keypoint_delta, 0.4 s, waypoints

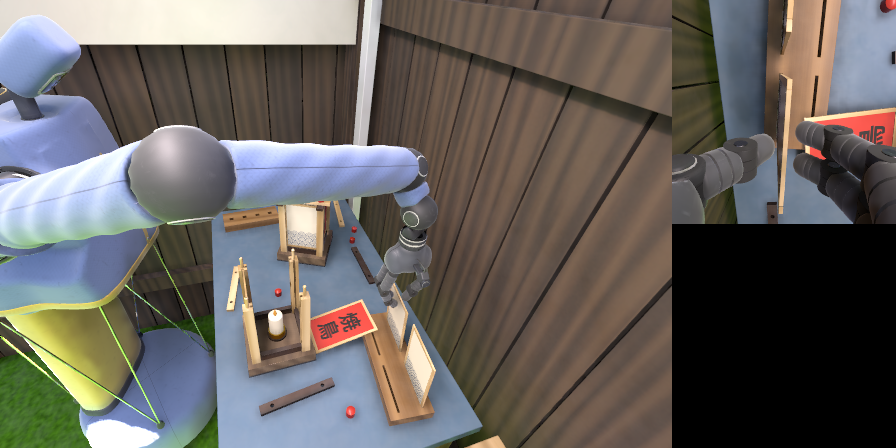R 194 656 582, 0 100 0, -98 0 -20, 17, tips 0 -20 175, 15 19 177, -15 19 177. Base. Camera 1626, 3 60 80, 100 -5 0

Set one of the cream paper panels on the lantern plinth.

R500500500495500499505501501t500502501i500498501m500496501 B500500500
